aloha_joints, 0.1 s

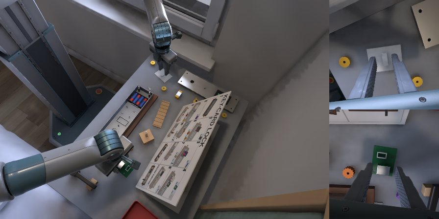R joints 41 34 -78 92 -131 75 -115, 507 -188 42, 0 0 -100, -10 -99 0, 46. L joints 9 40 -44 108 28 -89 121, 402 303 40, 2 12 -99, 97 -25 -1, 32. Torso joints 888. Base. Camera 704 -260 852, -20 41 -89, 85 52 5
[0.155, 0.694, -0.773, 1.884, 0.497, -1.557, 2.115, 0.25, 0.716, 0.587, -1.369, 1.601, -2.291, 1.312, -2.003, 0.36, 0.888, 0.000, 0.000, 0.000]

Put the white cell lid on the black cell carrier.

[0.152, 0.696, -0.776, 1.886, 0.492, -1.551, 2.112, 0.22, 0.716, 0.587, -1.369, 1.600, -2.291, 1.312, -2.003, 0.36, 0.888, 0.000, 0.000, 0.000]
